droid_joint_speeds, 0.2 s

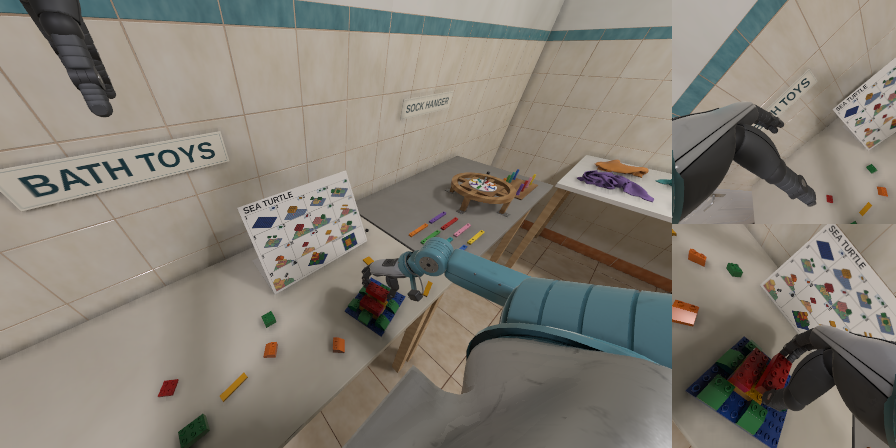R joints -30 51 18 119 53 -51 -2, 341 -408 75, 0 0 -100, 97 23 0, 57, tips 16 13 124, 24 85 125, 7 85 125. L joints 122 -5 -57 62 64 -114 59, 472 -32 598, 0 0 -100, -100 0 0, 96, tips 15 12 123, 21 -106 124, 4 -106 125. Torso joints 386. Base. Camera 110 -55 635, 61 -50 -62, -63 -77 0

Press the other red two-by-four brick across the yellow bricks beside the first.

[0.00, -0.01, -0.01, -0.02, 0.00, 0.02, -0.02, 0.56, 0.000, 0.000, 0.000, 0.000, 0.000, 0.000, 0.000, 0.000, 0.000, 0.00, 0.00, 0.00, 0.00, 0.00, 0.00, 0.00, 0.00, 0.000, 0.000, 0.000, 0.000, 0.000, 0.000, 0.000, 0.000, 0.000, 0.000, 0.000, 0.000, 0.00]
